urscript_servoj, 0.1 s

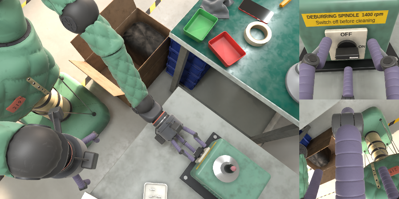R joints -24 30 14 81 -21 64 34, 543 -5 1074, 0 0 -100, 0 -100 0, 102. L joints 16 43 69 32 -20 -48 -163, 774 227 858, 99 -3 -14, 3 -90 44, 57. Torso joints 246. Camera 689 82 1659, -18 23 -96, 78 63 0
servoj([-0.4106, 0.5321, 0.2504, 1.4205, -0.3603, 1.1095, 0.6002]) # right
rq_move(0) # right
servoj([0.2733, 0.7482, 1.2097, 0.5597, -0.3497, -0.8349, -2.8369]) # left
rq_move(114) # left
set_torso([0.246])

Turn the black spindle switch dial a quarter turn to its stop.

servoj([0.2733, 0.7420, 1.2127, 0.5635, -0.3507, -0.8339, -2.8384]) # left
